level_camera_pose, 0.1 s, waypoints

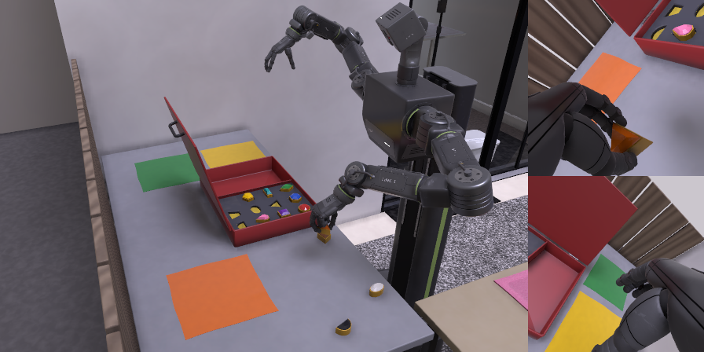R 55 512 1680, 0 100 0, -96 0 -27, 81, tips 13 -10 103, 18 89 104, 3 89 105, -11 90 102, -24 88 86. L 159 808 1074, 1 100 0, 99 -1 12, 24, tips 12 -18 104, 21 -57 105, 5 -51 106, -9 -36 47, -18 -35 42. Base. Camera 951, -1 51 86, 100 2 0
R514628670500600500404500473081t500500500i500500500m500500500r500500500l500500500 L540702518501600500599499512024t500500500i500500500m500500500r500500500l500500500 B500500500

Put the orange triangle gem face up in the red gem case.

L527700542500600501598500521009t500486497i499507498m500507497 B500499500
